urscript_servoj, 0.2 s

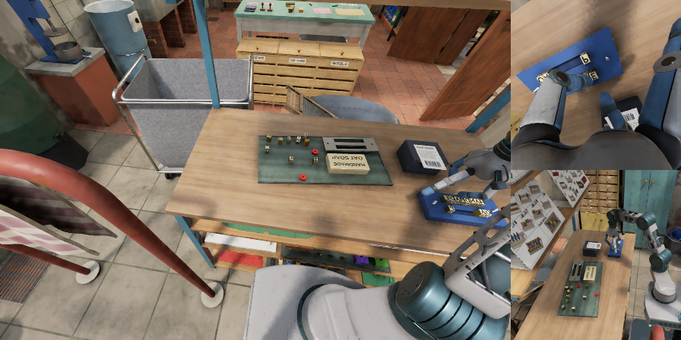R joints 75 -42 25 83 0 71 -54, 461 -399 101, 1 -1 -100, 94 35 1, 24, tips 0 -21 157, 124 0 138, 0 22 158, -125 0 138. Torso joints 547. Base. Camera 14 174 651, 60 9 -79, 15 -99 0
servoj([1.3121, -0.7256, 0.4413, 1.4550, 0.0027, 1.2343, -0.9417])
rq_move(217)
set_thumb([0.000, -0.021, 0.157])
set_index([0.124, 0.000, 0.138])
set_middle([0.000, 0.022, 0.158])
set_ring([-0.125, 0.000, 0.138])
set_torso([0.547])
set_base([0.000, 0.000, 0.0000])

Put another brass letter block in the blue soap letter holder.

servoj([1.2664, -0.8217, 0.3956, 1.5245, -0.0034, 1.2099, -1.0965])
set_index([0.123, 0.000, 0.139])
set_middle([0.000, 0.022, 0.157])
set_ring([-0.124, 0.000, 0.138])
set_base([0.000, 0.000, -0.0003])
